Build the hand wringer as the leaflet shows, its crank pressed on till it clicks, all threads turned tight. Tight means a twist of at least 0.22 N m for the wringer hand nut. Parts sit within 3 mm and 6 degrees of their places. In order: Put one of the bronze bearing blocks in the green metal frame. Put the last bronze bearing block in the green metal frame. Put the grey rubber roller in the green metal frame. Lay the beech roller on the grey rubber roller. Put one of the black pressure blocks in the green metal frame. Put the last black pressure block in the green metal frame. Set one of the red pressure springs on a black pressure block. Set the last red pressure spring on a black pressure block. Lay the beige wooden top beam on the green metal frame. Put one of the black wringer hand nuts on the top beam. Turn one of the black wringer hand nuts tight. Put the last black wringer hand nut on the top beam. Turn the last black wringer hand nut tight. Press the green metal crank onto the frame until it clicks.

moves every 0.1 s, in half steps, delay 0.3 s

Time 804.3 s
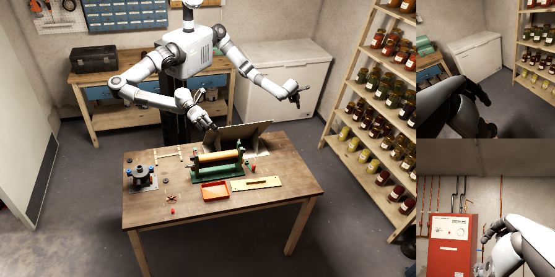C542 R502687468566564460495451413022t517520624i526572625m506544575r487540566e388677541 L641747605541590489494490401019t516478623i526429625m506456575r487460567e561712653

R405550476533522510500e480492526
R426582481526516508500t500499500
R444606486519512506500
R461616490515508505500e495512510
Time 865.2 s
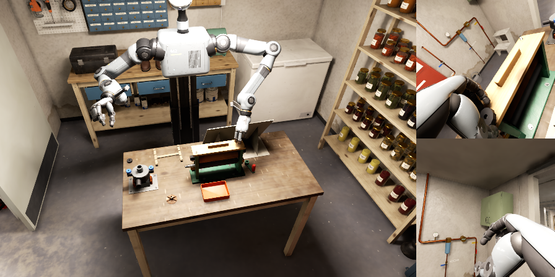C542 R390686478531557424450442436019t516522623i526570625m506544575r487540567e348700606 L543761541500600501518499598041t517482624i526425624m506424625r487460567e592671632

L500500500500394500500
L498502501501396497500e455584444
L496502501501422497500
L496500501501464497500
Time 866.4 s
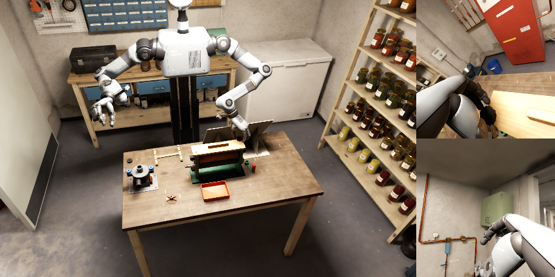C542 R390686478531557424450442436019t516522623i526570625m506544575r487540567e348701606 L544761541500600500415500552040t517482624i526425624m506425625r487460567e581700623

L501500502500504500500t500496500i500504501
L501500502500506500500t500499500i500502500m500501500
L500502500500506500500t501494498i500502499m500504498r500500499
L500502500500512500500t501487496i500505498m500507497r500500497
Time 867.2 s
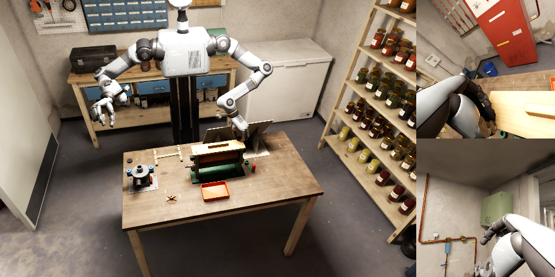C542 R390686477531557424450442436019t516522623i526570625m506544575r487540567e348700605 L544761541500600500422500563024t517474623i525433624m506432625r487460565e583698624

L501500496501606502500r500500497
L501500496501602502500t500484496r500500497
L499498496499588503500
L498498494499574503500t500484496i500503499m500508497r500499497
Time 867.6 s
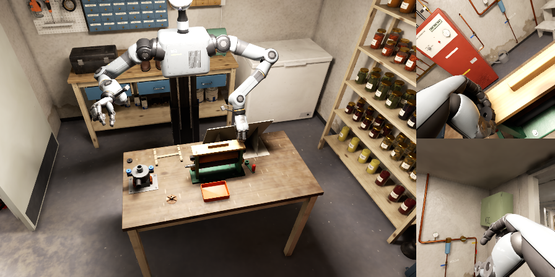C542 R390686478531557424450442436019t516522623i526570625m506544575r487540567e348701606 L543761541501600501484499599024t517473623i525434624m506432624r487459561e590682632

L498500494501568502500t500485496m500507498
Re500500500 L497498492501558502500t500486496i500502499m500506498e496440446
Re500500500 L499498492499548503500i500501500r500499499e492446446
L499500492500542500500
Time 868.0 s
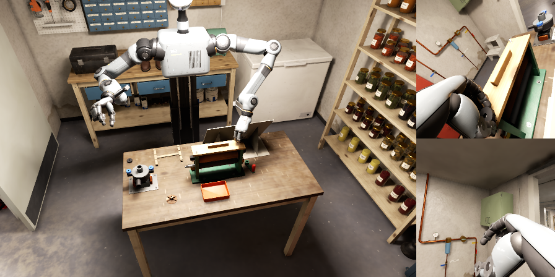C542 R390686478531557424450442436019t516522623i526570625m506544575r487540567e348701606 L543761542501600500544499590024t517474623i525435624m506433624r487459558e592669631

L499498492500540500500t500483496i500502500
L497498492500540500500t500483495i500504499m500507498r500499500
L497500491500552500500t499482495
L495500491501568502500t499483496
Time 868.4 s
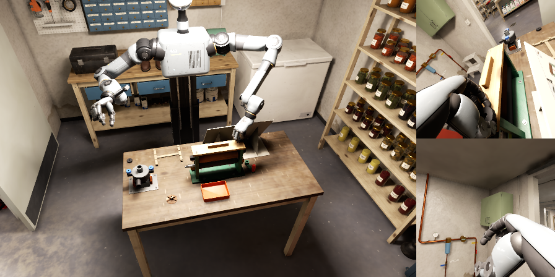C542 R390686478531557424450442436019t516522623i526570625m506544575r487540567e348701606 L544761542501600500572499569024t518475623i525434624m506433624r487458557e591658621

L495498491501580502500t499484496i500503499m500506498
L493498492501592502500
L493498492501602502500e472538433
L491498493501606502500t498485496i500502500e465528425
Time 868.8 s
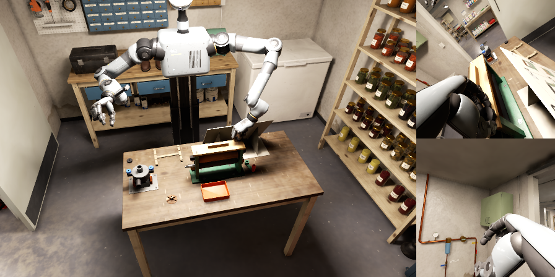C542 R390686478531557424450442436019t516522623i526570625m506544575r487540567e348701606 L544761542501600500594499534024t518474623i525434624m506433624r486457557e590661616

L489498493501606502500e458528422
L489498493502606499500e456524429
L487498494502606499500i500503499e453518432
R495502498 L487498494500606500500t498486496m500505498e456512441
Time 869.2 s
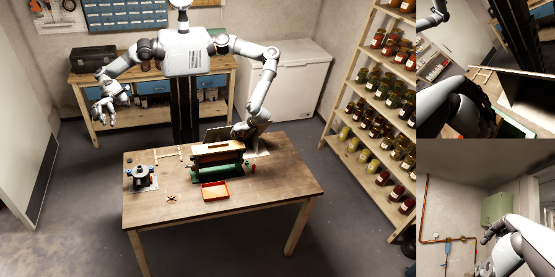C542 R391686478531557424450442436019t516522623i526570625m506544575r487540567e348701606 L545761542500600499593500462024t518474623i525434624m506433624r486457557e585668604

L488498496501606502500e459506449
L486498496500606500500t497486496m500506498e464504458
L487498498500606500500t497484496i500505499m500508498e472500468
L487498500500608500500i500506498m500509497e482492479
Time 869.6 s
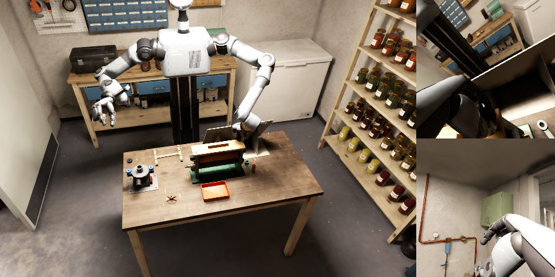C542 R391686478531557424450442436019t516522623i526570625m506544575r487540567e348700606 L545761541500600499540499408024t518474623i525433624m506432624r486457557e577672591

L487498500502600499500e489488487
R498500501 L488498502502564499500
Li500506499
hold
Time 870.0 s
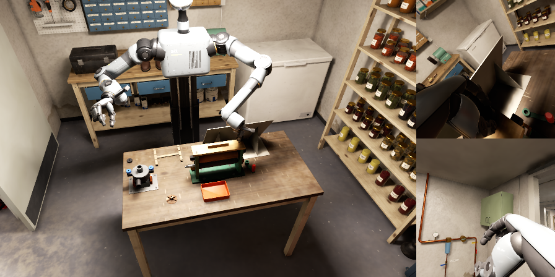C542 R391687477531557424450442436019t516522623i526570625m506544575r487540567e348701606 L545761541500600500465499406024t518473623i525433624m506432625r486457557e572671585

hold
Lt498490497i500505499m500507498
L489498504500498500500t499496499i500502499m500503499
L489498504500496500500t500501500i500499500m500499500
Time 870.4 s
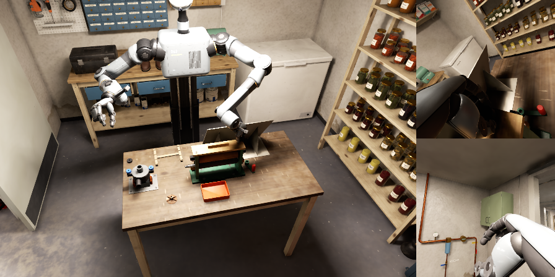C542 R391686477531557424450442436019t516522623i526570625m506544575r487540567e348701605 L545761541500600500448500415024t517472623i525432624m506431625r486457557e571670584

L489498504500494500500t500501500i500499500m500499500
Lt500502500i500498500m500498500
L494498502500488500500t499502500i500498500m500498500
L496500501500454500500t499506500i500496500m500495500r500501502
L498500501500416500500t499506500i500495500r500501505
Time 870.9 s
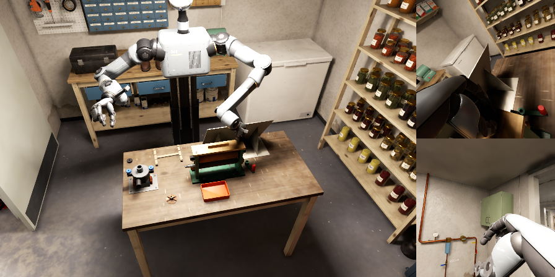C542 R391687477531557424450442436019t516522623i526570625m506544575r487540567e348701605 L544761541500600500450500413028t518474623i526430624m506430625r486457557e571670584

L500500500500398500500i500495500r500503507e514508516
L500500500500396500500i500498500r500502507
L500500500500396500500i500501500
L500498500501396502500r500500503e533494541
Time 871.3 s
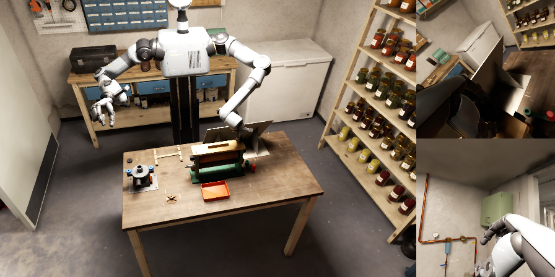C542 R390687477531557424450442436019t516522623i526570625m506544575r487540567e348701605 L543761541500600500481500402037t517479623i526426624m506425625r487458559e572672585

R499498503 L501498502501394502500
L500498500500394500500
L501500502500396500500e542480566
L502500499498396501500
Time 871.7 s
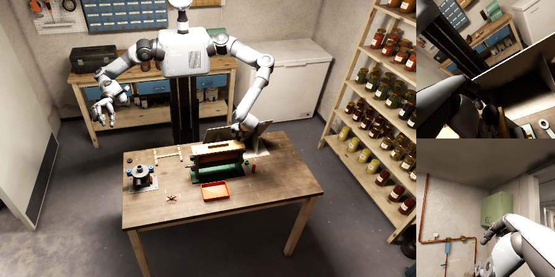C542 R390687477531557424450442436019t516522623i526570625m506544575r487540567e348701605 L543761541500600500555500417040t517481623i526424624m506424625r487460566e577672592

L502500499498396501500
L501500502498398501500e529460566
L499500503500408500500
L500498500500420500500
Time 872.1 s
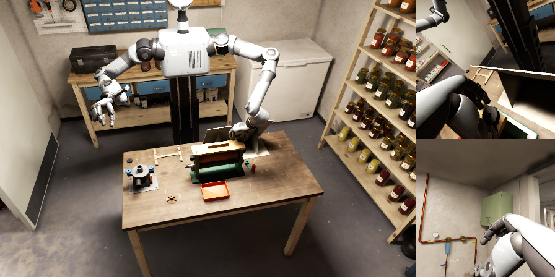C542 R390686477531557424450442436019t516522623i526570625m506544575r487540567e348701606 L543761541501600500598500479040t517481623i526425624m506424625r487460566e586668605

L499500498497430499500e505462521
L498500501497446499500
L496498501498460501500
L497500503498464501500
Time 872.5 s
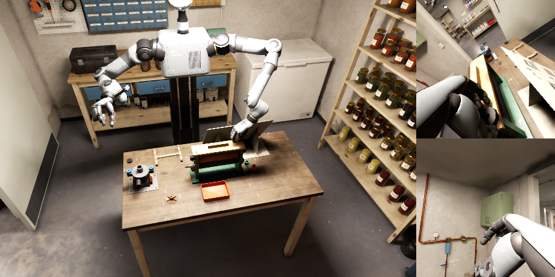C542 R390686478531557424450442436019t516522623i526570625m506544575r487540567e348701605 L544761541501600501589499546040t517481623i526425624m506424625r487460566e590661616

L496500501498464501500
L499500503499464503500
L501500502498460501500
L501500502499446498500
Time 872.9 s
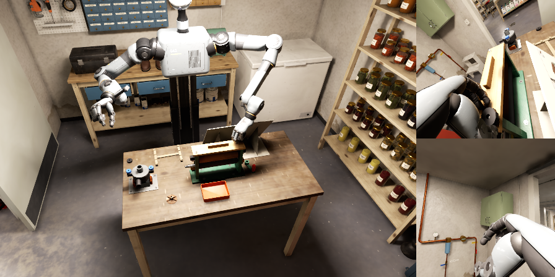C542 R390687477531557424450442436019t516522623i526570625m506544575r487540567e349700606 L544761540501600500568499574041t517482623i526425624m506424625r487460566e591657620

L500500500500432500500
L501500497498420501500
L502500499497408499500
L502500499497398499500
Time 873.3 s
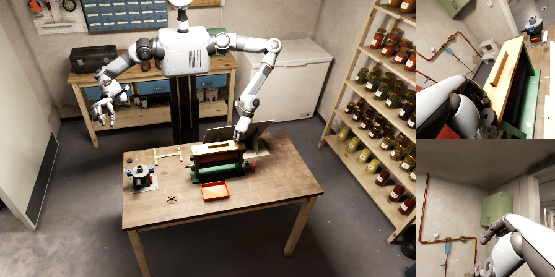C542 R390686477531557424450442436019t516522623i526570625m506544575r487540567e349700606 L543761541500600501541499591040t517482623i526425624m506424625r487460566e592666629

L500500500497394499500
L498500501500394500500e470584457
L496500501502396499500
L496500501501416497500
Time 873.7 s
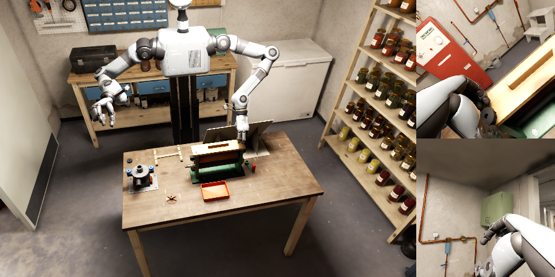C542 R390686478531557424450442436019t516522623i526570625m506544575r487540567e349700606 L544761541500600500476500597040t517482623i526425624m506424625r487460566e590680632

L496502501501456497500
hold
hold
hold
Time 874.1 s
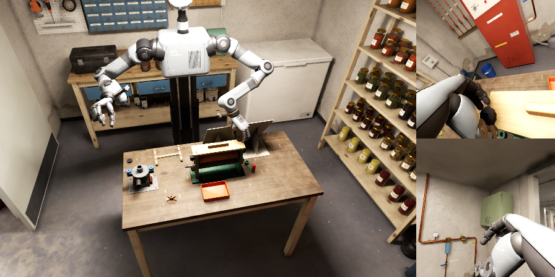C542 R390686477531557424450442436019t516522623i526570625m506544575r487540567e348701605 L544761541500600499418500557040t517482623i526425624m506424625r487460566e583698624

hold
Lt500498500i500501500m500503499
L497500499500504500500t500496500i500504500m500506499
L500500500500506500500t500496500m500505500
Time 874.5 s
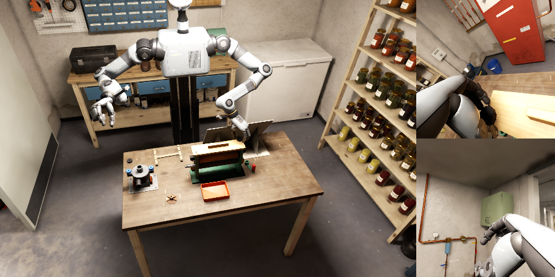C542 R390686478531557424450442436019t516522623i526570625m506544575r487540567e348701605 L544761541500600499415500552040t517482623i526425624m506424625r487460566e582699622

Lt500496500i500504500m500504500
L501500502500504500500t500497500i500504500m500504500
L500500500500506500500t500497500i500504500
Lt500497500i500504500m500500501
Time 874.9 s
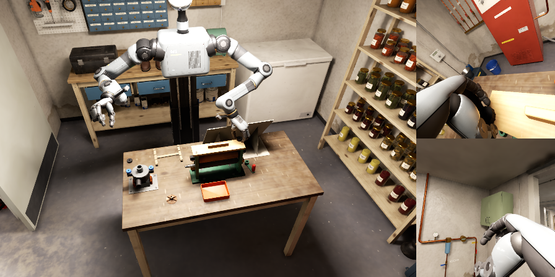C542 R390687477531557424450442436019t516522623i526570625m506544575r487540567e348701605 L544761541500600500416500554034t517479623i526428624m506429624r487460566e582699623

L500500500500512500500i500501500m500501500
L500500500501546502500t501490498i500503499m500505498r500500498e524458521
L499500498501582502500t502483495i500506498m500509496r500500497
L500498500500600500500t502482495i499507498m500509496
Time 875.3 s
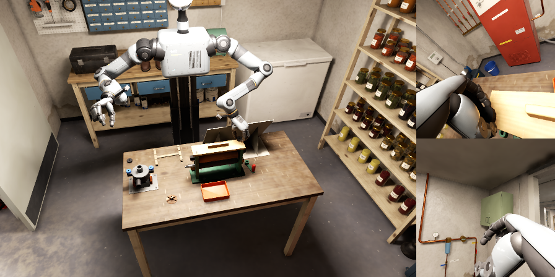C542 R390686477531557424450442436019t516522623i526570625m506544575r487540567e348701605 L544761541500600500418500557028t517476623i525432624m506431625r487460566e582698623

L502498499500606500500t501481495i499507499m500510497r500500497
L501498496501606502500r500500497e522416522
L501498496501604502500
L501498496499590503500r500500497
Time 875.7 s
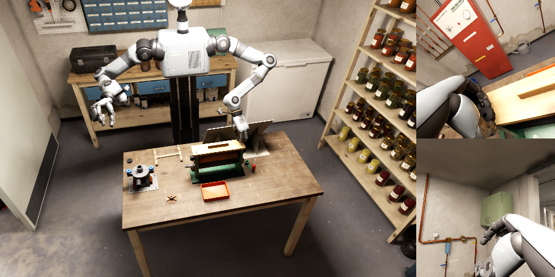C542 R390686478531557424450442436019t516522623i526570625m506544575r487540567e348701605 L543761541500600500455500590025t518474623i525433624m506432624r487460564e589686630

L500498494499574503500t501483496i500505499m500508498
R499502498 L500498494500566500500t500486497i500503499m500506498r500499497
L500498494498558501500t500487497i500502499m500505498
Re500500500 L499500492498546501500t500489497i500501499m500504498r500499498e492446446
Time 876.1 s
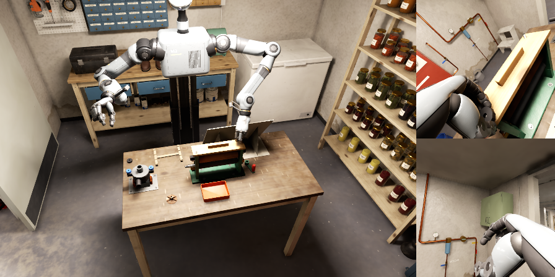C542 R390686478531557424450442436019t516522623i526570625m506544575r487540567e348701605 L543761542500600501527499596024t517475623i525435624m506433624r487460561e592671632

L499498492500540500500t500489498i500501500m500504499r500499499e488454447
L501498491500538500500t500488497m500504499r500499499e490474459
R499500496 L499498492500538500500t499482496i500504499m500506498r500499499
L497500492500546500500
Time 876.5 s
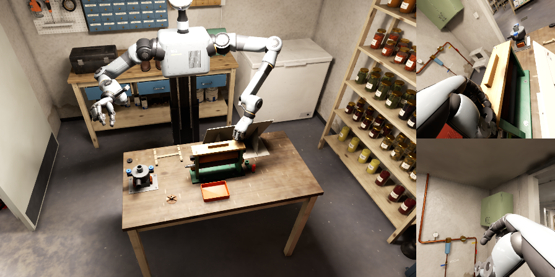C542 R390686478531557424450442436019t516522623i526570625m506544575r487540567e348701606 L543762542500600500564500577025t517476624i525435624m506434624r487459558e591660623

R501502497 L497500492500562500500t499484496
L495498491501576502500t499485496i500503499m500505498
L495498491501588502500t499486496
L493498492501598502500e476534436
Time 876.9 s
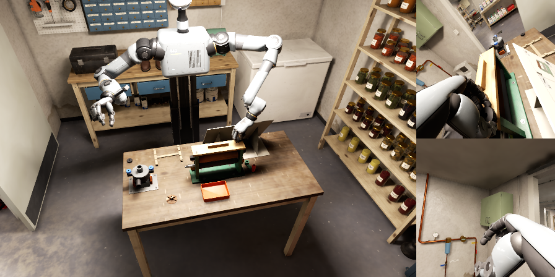C542 R390686478531557424450442436019t516522623i526570625m506544575r487540567e348700606 L544762542501600500583499555025t518476624i525435624m506434624r486458556e590658617

L493498492501604502500t499485496e465534423
L490498491503606501500t499482495i500505499m500506498e458530422
L489498493501606502500t499480495i500506499m500507498e455524425
L487498494500608500500e455518433
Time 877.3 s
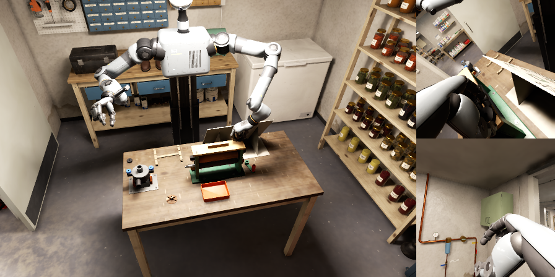C542 R391686478531557424450442436019t516522623i526570625m506544575r487540567e348701606 L544762542501600499600499496025t518476623i525434624m506434624r486457556e587665609

L487498494500608500500t498481495m500508497e455514439
L486498496500606500500t498483495m500507497e458508447
L486498496500606500500t498484496i500505499m500507498e465502459
L487498498500606500500t497486497e468498464
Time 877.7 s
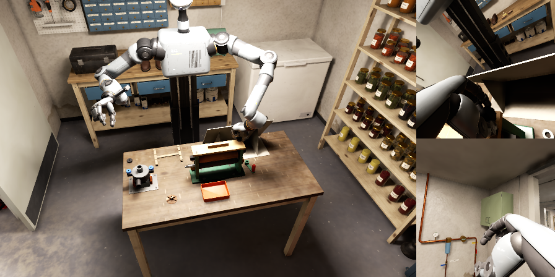C542 R391686478531557424450442436019t516522623i526570625m506544575r487540567e348701606 L545762542500600500569500427024t518475623i525434624m506434624r486457556e579670594

L487498498502606499500m500507498
L487498500500606500500t497488497m500506498
L487498500500576500500t497490497i500505499
R498500501 L488498502500534500500t497491498i500504499m500506498
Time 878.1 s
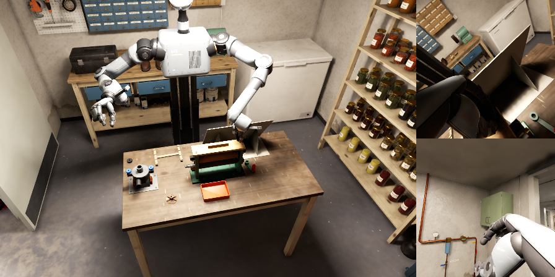C542 R391686477531557424450442436019t516522623i526570625m506544575r487540567e348700606 L545762541500600500499500400025t518474623i525433624m506433625r486457556e572671586

Lt497492498
hold
Lt497492498m500506498
Lt499497499i500502499m500503499
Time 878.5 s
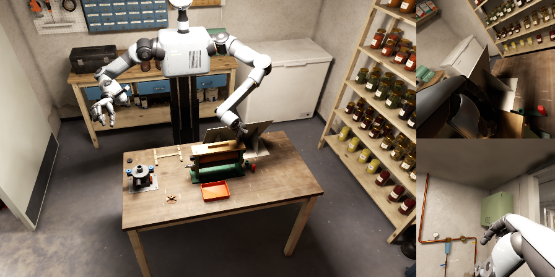C542 R391686477531557424450442436019t516522623i526570625m506544575r487540567e348700606 L545762541500600500448500414025t517474623i525432625m506432625r486457556e571670584

L491498503501498502500t500501500i500499500m500499500
L491498503501496502500i500499500
L492498503500494500500t500502500i500499500m500498500
L496498499500494500500t500502500i500499500m500497500
L499500498500494500500t500504500i500497500m500496500
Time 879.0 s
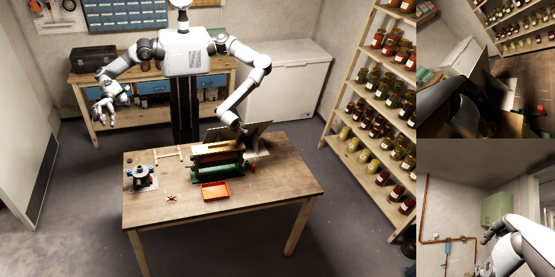C542 R391686477531557424450442436019t516522623i526570625m506544575r487540567e348700606 L544762541500600500448500414027t517475623i526431625m506431625r486457556e571670584

L500500500500466500500t500505500i500496500m500495500r500501504
L500500500500424500500i500496500r500503506e503504503
L500500500500400500500i500498500r500502507
L500500500500394500500r500501506
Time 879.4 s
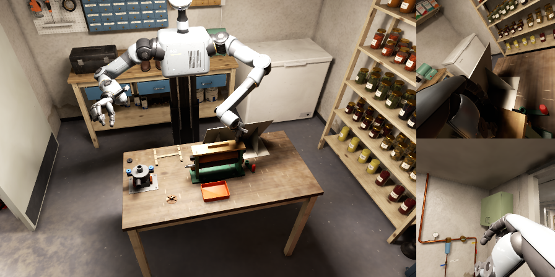C542 R390686478531557424450442436019t516522623i526570625m506544575r487540567e348700606 L543761541500600500452500412033t517477623i526427625m506428625r486457556e571670584

L501500502500392500500i500501500r500500504e528502531
L503498501500392500500r500500503
L502498499500394500500
L500500500501394502500e541488556
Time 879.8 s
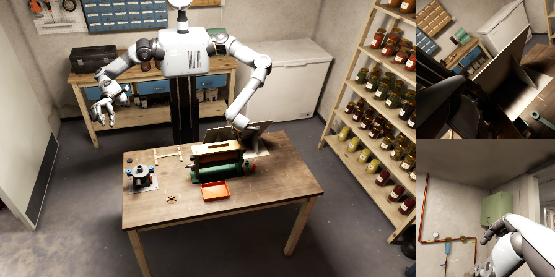C542 R390687477531557424450442436019t516522623i526570625m506544575r487540567e348701606 L543762541500600500515500401040t517481623i526424625m506425625r487460564e573672587

L500500500498392501500
L503500501498392501500
L501500502500392500500e538466572
R499498503 L500500500500394500500
